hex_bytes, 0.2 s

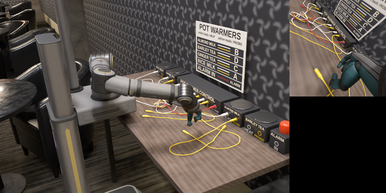R 165 641 1144, -8 99 7, 67 0 74, 11, tips 15 23 90, 15 57 92, 6 37 62. Base. Camera 1513, -3 40 92, 100 7 0

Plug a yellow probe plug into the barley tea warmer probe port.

7F47F781F7F77FC78CDD0800800800800800800800800800800800800
